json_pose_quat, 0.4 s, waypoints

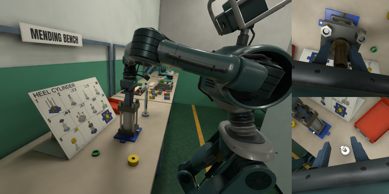R 459 -233 316, 45 45 -77, 71 -70 0, 46. L 489 30 187, 0 1 -100, 1 100 1, 42. Base. Camera 255 674 430, 22 -93 -30, -97 -24 5
{"right": {"position": [0.459, -0.233, 0.316], "rotation": [0.129, -0.869, -0.362, -0.313], "gripper": 0.046}, "left": {"position": [0.489, 0.030, 0.187], "rotation": [0.001, -0.007, -1.000, -0.003], "gripper": 0.042}, "base": [0.000, 0.000, 0.000]}

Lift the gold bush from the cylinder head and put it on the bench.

{"right": {"position": [0.459, -0.233, 0.317]}, "left": {"position": [0.489, 0.030, 0.201], "rotation": [0.001, -0.003, -1.000, -0.003], "gripper": 0.032}}
